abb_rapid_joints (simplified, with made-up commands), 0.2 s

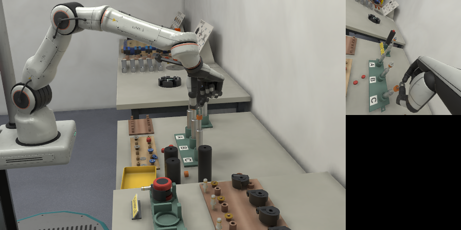R joints 26 29 77 -116 -80 113, 687 -151 219, 2 3 -100, 66 75 3, 5, tips 25 46 155, 26 82 157, 9 62 95, -14 59 84, -31 58 76. Torso joints 397. Base. Camera 425 -1483 701, 11 93 -35, 99 -13 -3
MoveAbsJ [26.4,29.4,77.3,-116.1,-80.3,113.3], v10, fine, tool0;
g_MoveTo 4.9;
Set_thumb [24.6,46.1,154.6];
Set_index [25.5,82.5,156.5];
Set_middle [9.5,62.1,94.5];
Set_ring [-14.4,58.7,84.4];
Set_little [-30.7,57.7,76.3];
Set_torso [397.1];
Set_base [0.0,0.0,0.0];

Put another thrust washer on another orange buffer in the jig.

MoveAbsJ [26.4,29.5,77.8,-116.1,-79.8,112.8], v10, fine, tool0;
g_MoveTo 0.9;
Set_thumb [24.9,48.7,153.6];
Set_index [26.2,80.6,155.4];
Set_middle [9.4,62.0,95.1];
Set_ring [-14.7,59.1,84.0];
Set_little [-29.7,56.8,76.8];
